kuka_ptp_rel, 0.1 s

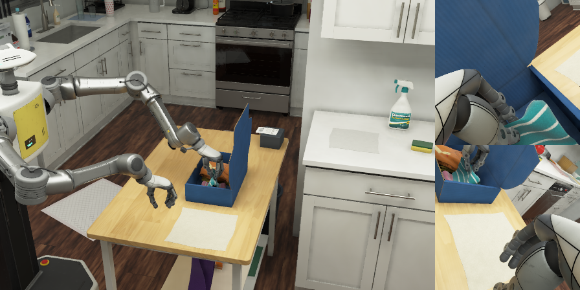R joints 69 55 -72 101 64 -50 33, 726 -154 172, 0 0 -100, 82 57 0, 29, tips 15 28 134, 25 74 135, 6 73 135, -11 74 131. L joints 86 43 -116 72 49 -25 85, 854 218 98, 10 -1 -99, -99 7 -10, 1, tips 17 -39 135, 25 -57 136, 7 -56 136, -11 -52 132. Torso joints 740. Base. Camera 1273 -1701 1245, -18 87 -45, 98 21 0

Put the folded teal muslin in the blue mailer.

R: PTP_REL {A1 -0.10, A2 -0.05, A3 -0.04, A4 -0.03, A5 -0.14, A6 0.07, A7 0.04}
R: GRIP(28.9)
L: PTP_REL {A1 -1.47, A2 -1.04, A3 0.96, A4 -2.40, A5 -1.02, A6 0.58, A7 -0.08}
L: GRIP(0.0)
SET_torso({t1 1.3})
